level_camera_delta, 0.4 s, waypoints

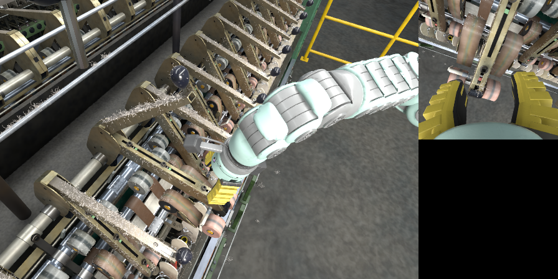R 67 465 291, -27 95 13, -8 -16 98, 53. Camera 1879, 9 76 64, 99 -12 0

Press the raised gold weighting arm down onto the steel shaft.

R481506498504529500499
